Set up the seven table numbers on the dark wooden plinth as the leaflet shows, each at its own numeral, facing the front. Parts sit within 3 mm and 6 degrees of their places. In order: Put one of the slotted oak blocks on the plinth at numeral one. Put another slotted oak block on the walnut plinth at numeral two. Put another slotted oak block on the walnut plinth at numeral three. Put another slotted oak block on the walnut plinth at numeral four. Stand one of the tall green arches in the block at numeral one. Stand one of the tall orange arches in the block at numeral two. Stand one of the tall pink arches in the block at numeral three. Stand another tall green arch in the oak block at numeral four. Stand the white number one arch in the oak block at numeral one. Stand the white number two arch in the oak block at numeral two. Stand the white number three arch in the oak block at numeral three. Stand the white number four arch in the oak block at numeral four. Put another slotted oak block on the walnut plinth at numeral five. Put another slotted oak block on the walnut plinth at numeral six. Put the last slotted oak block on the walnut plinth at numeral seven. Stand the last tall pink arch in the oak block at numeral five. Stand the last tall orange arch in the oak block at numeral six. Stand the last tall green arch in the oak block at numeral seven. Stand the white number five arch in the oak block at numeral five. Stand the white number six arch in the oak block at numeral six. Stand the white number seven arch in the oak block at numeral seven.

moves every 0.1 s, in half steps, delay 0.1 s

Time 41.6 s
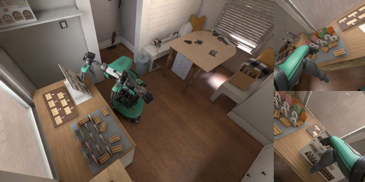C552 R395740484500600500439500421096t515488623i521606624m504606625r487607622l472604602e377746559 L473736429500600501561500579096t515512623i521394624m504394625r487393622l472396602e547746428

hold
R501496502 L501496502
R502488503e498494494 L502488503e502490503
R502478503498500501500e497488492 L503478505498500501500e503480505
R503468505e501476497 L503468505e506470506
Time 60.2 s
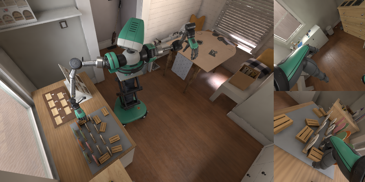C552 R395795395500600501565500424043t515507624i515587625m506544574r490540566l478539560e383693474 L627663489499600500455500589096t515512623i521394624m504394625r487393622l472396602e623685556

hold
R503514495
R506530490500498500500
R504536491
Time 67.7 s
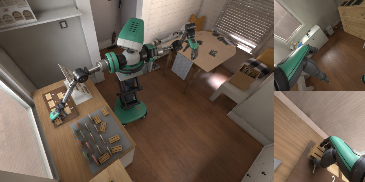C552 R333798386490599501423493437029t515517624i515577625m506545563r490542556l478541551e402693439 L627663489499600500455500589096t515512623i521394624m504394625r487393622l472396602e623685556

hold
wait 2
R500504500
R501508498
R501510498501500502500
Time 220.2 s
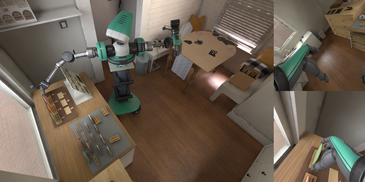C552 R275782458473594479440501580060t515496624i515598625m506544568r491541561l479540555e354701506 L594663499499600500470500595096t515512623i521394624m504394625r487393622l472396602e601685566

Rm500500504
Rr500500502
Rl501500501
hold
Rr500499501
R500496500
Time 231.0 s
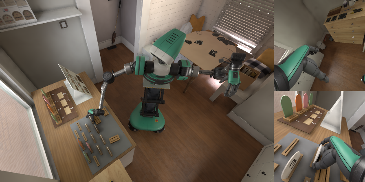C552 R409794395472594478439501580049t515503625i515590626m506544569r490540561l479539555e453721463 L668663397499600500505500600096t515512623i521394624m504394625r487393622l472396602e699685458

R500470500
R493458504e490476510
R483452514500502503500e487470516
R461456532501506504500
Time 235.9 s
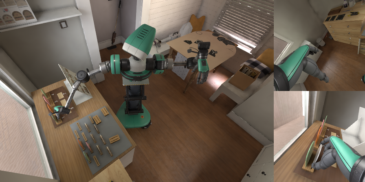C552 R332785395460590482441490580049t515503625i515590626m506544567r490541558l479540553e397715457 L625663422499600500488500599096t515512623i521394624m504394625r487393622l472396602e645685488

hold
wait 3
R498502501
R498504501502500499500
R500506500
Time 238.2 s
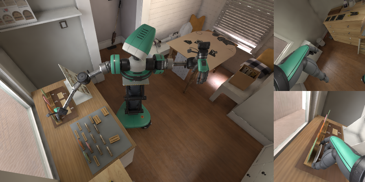C552 R332789393471594480440499580049t515503625i515590626m506544567r490541558l479540553e399717453 L625663422499600500488500599096t515512623i521394624m504394625r487393622l472396602e645685488

R498500501500500497500
hold
Rt502506500i499494500
hold
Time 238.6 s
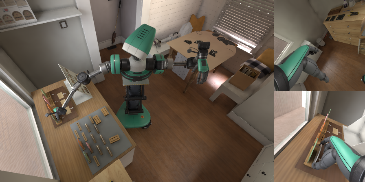C552 R331789393473594479440500580049t515503625i515590626m506544567r490541558l479540553e399718453 L625663422499600500488500599096t515512623i521394624m504394625r487393622l472396602e645685488

hold
hold
R500502500
R500506500t500506501
R500508500
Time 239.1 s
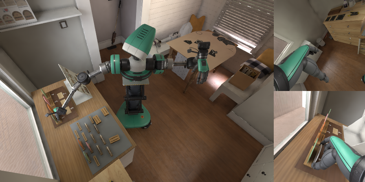C552 R331789393473594479440500580049t516503624i514590625m506544567r490541558l479540553e400718453 L625663422499600500488500599096t515512623i521394624m504394625r487393622l472396602e645685488

R500508500
hold
R501502502t500505500i501496500
Rt500501500i500499500
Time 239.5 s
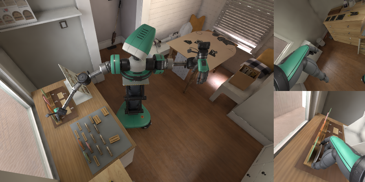C552 R331791393473594479440500580049t516502625i514590625m506544567r490541558l479540553e400719452 L625663422499600500488500599096t515512623i521394624m504394625r487393622l472396602e645685488

R498500501t500499500i500501500
Rt500499500
Rt500498500i500502500
Rt500498500i500503500
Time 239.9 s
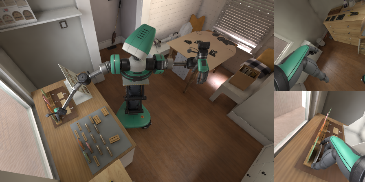C552 R331791393473594479440500580052t516500625i514592625m506544567r490541558l479540553e400719452 L625663422499600500488500599096t515512623i521394624m504394625r487393622l472396602e645685488

Rt500494500i500507500m500500501r500500501l500500501
Ri500507500m500500504r500498503
Rm500500506l500499502
Rm500500505r500498503
Rm500500504r500500502l500500502
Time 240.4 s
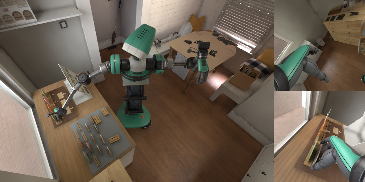C552 R331791393473594479440500580062t515495625i514599625m506544571r490539561l479540555e400719452 L625663422499600500488500599096t515512623i521394624m504394625r487393622l472396602e645685488

Ri501500500r500500502l500500502
Rr500500502
Rr500500502l500500502
hold
R500496500r500501501l500500502
R500484500r500501502l501499502
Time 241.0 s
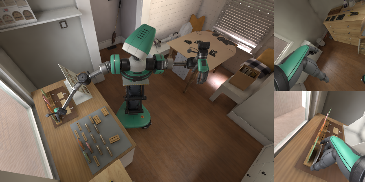C552 R331791393473594480440500580062t515495625i515599625m506544574r490539565l478540558e400719452 L625663422499600500488500599096t515512623i521394624m504394625r487393622l472396602e645685488

R502468499
R510456497500504500500
R521448495500510500500
R537454490500516500500
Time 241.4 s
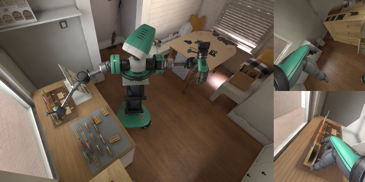C552 R332785393473594480441500581062t515495625i515599625m506544574r491540566l479539560e398716454 L625663422499600500488500599096t515512623i521394624m504394625r487393622l472396602e645685488

R548462488498522501500
R542476489498518501500
R529486492500512500500
R515494497
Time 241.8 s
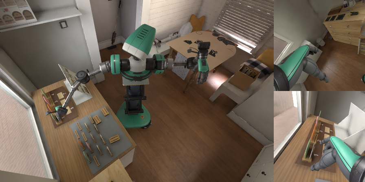C552 R341776391470594483453501588062t515495625i515599625m506544574r491540566l479539560e398714454 L625663422499600500488500599096t515512623i521394624m504394625r487393622l472396602e645685488

R504498499
hold
hold
B500501501
B501507508
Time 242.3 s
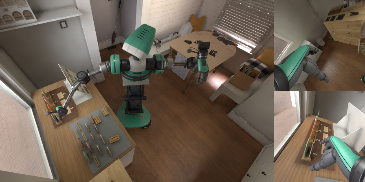C552 R343776391470594484454501589062t515495625i515599625m506544574r491540566l479539560e399714453 L625663422499600500488500599096t515512623i521394624m504394625r487393622l472396602e645685488

B502518521
B503530535
B503541546
B503549555
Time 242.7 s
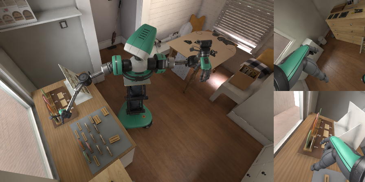C552 R355777380472594482449501586062t515495625i515599625m506544574r491540566l479539560e409714446 L634662429500600500482500598096t515512623i521394624m504394625r487393622l472396602e652685496

B504553560
B504553561
R496500502500502500500 B503551557
B503544550
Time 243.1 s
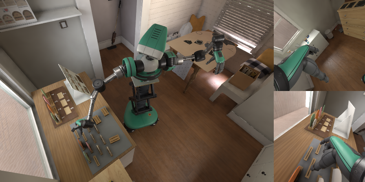C552 R402775356474594477435501576062t515495625i515599625m506544574r491540566l479539560e442714430 L670663453499600500465500594096t515512623i521394624m504394625r487393622l472396602e673685521

B503535540
B502524527
B501511512
hold
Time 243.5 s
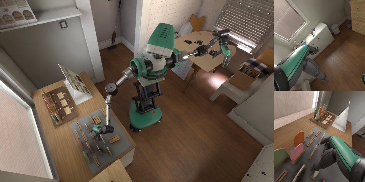C552 R436775344476594474426500568062t515495625i515599625m506544574r491540566l479539560e466714422 L690663474499600500454500589096t515512623i521394624m504394625r487393622l472396602e684685541

hold
hold
hold
hold
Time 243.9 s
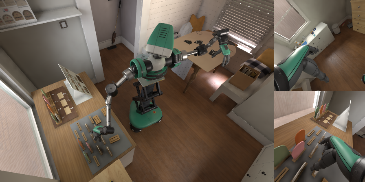C552 R436776343477594474426501567062t515495625i515599625m506544574r491540566l479539560e467714421 L688662473499600500454500589096t515512623i521394624m504394625r487393622l472396602e684685542

hold
hold
hold
hold
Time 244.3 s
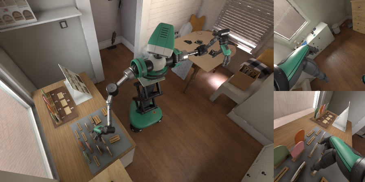C552 R437775344477594474426501567062t515495625i515599625m506544574r491540566l479539560e467714422 L690663474499600500454500589096t515512623i521394624m504394625r487393622l472396602e684685542

R509504502500504500500
R522508504500510500500
R533516508498516501500
R538524509499520502500
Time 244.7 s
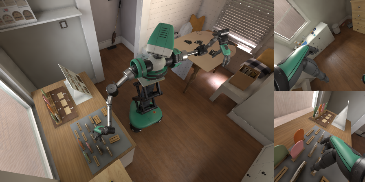C552 R438776344477594475428501569062t515495625i515599625m506544574r491540566l479539560e468715421 L689662474499600500454500589096t515512623i521394624m504394625r487393622l472396602e684685542

R533536508500518500500
R522540506500514500500
R511532503
R504522501
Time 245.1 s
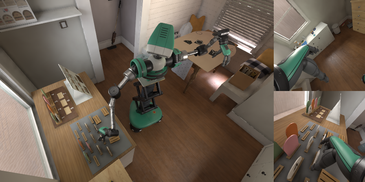C552 R445784346473594477438501579062t515495625i515599625m506544574r491540566l479539560e473720418 L689663474499600500454500589096t515512623i521394624m504394625r487393622l472396602e684685542

hold
R498504501
hold
R500500500
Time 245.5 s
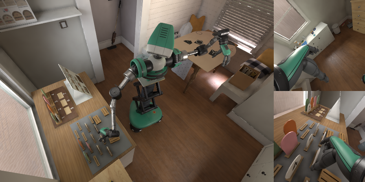C552 R446787346472593477439501579062t515495625i515599625m506544574r491540566l479539560e474721417 L689663474499600500454500589096t515512623i521394624m504394625r487393622l472396602e684685542

hold
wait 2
R502512499
R504526499
R504530501499500498500
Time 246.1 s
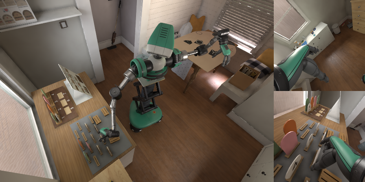C552 R446787346472593477439501579062t515495625i515599625m506544574r491540566l479539560e475722417 L689663474499600500454500589096t515512623i521394624m504394625r487393622l472396602e684685542

R502526501
R502520499
R500512500
hold
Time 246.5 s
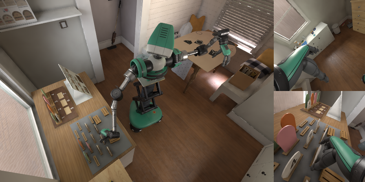C552 R446794345473594477439502579062t515495625i515599625m506544574r491540566l479539560e478724416 L689663474499600500454500589096t515512623i521394624m504394625r487393622l472396602e684685542

R500500500
Rt500502500i500496500
R500500500t500508500i500491500
Rt500510500i500494500
Rt499504500i499495500
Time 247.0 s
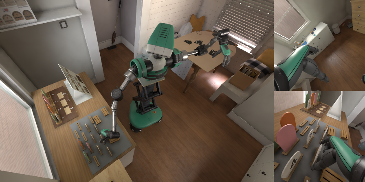C552 R446794345473594477439502579057t516497625i515595625m506544574r491540566l479539560e478724416 L689663474499600500454500589096t515512623i521394624m504394625r487393622l472396602e684685542

Rt499504500i499496500
Rt500502500i500494500r500500499l500500499
Rt501505501i501494501m500500497r500500497l500500498
Rl500500497
